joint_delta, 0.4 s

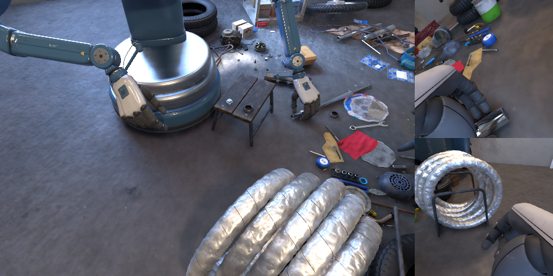R joints 31 45 -81 120 -3 -48 106, 520 -1 342, 2 56 -83, 100 0 2, 39, tips 21 24 176, 21 108 178, 9 61 105, -14 57 94, -30 55 84. L joints -32 43 -6 69 -54 -3 111, 292 691 23, 5 3 -100, -94 -32 -6, 44, tips 21 -34 176, 29 -99 178, 6 -99 178, -18 -100 173, -39 -103 155. Torso joints 23. Camera 1190 78 1002, -64 8 -77, 15 99 -3

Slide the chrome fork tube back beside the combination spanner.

R501499500501501498499501t500500500i500500500m500500500r500501499l500500499 L500480524495480511490493t500496500i500506500m500505500r500505500l500505500 T499
